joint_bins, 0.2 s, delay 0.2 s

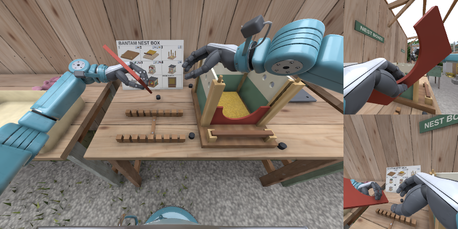R joints 99 53 -76 125 65 -46 100, 491 -50 320, 4 80 -60, 100 2 9, 33, tips 15 23 124, 23 70 125, 6 71 126. L joints 65 35 -41 73 132 -70 -24, 530 108 243, -41 -76 -50, -60 64 -48, 3, tips 15 -39 123, 24 -57 124, 6 -58 124. Torso joints 292. Base. Head 0 48. Camera 153 0 495, 67 0 -74, 0 -100 0

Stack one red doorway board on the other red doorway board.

121 109 125 120 106 125 148 86 128 128 128 128 128 128 128 128 128 111 128 134 139 138 147 137 0 128 128 128 128 128 128 128 128 128 128 128 128 128 128 128
